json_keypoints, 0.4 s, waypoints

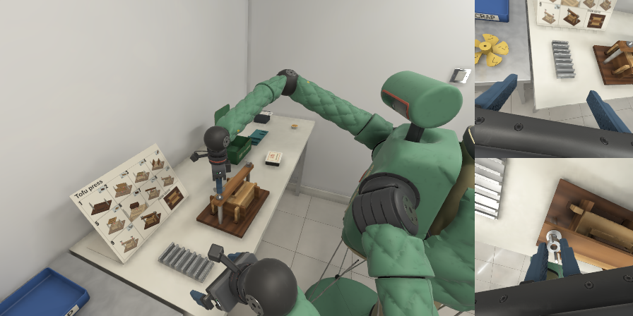R 603 303 200, 0 0 -100, 66 -75 0, 20. L 376 612 232, 73 -16 -66, -15 -99 8, 110. Base. Camera 139 871 753, 48 -72 -50, -83 -55 0
{"right": {"points": [602.6, 302.7, 320.1, 589.3, 317.9, 200.1, 615.7, 288.1, 200.0]}, "left": {"points": [288.4, 631.5, 312.1, 366.1, 547.9, 237.3, 385.7, 676.0, 227.4]}, "base": [0.0, 0.0, 0.000]}

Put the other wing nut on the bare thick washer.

{"right": {"points": [602.5, 302.8, 301.5, 595.7, 310.7, 181.6, 609.2, 295.5, 181.5]}, "left": {"points": [288.3, 631.6, 311.9, 366.1, 548.0, 237.1, 385.7, 676.2, 227.3]}, "base": [0.0, -0.1, 0.000]}
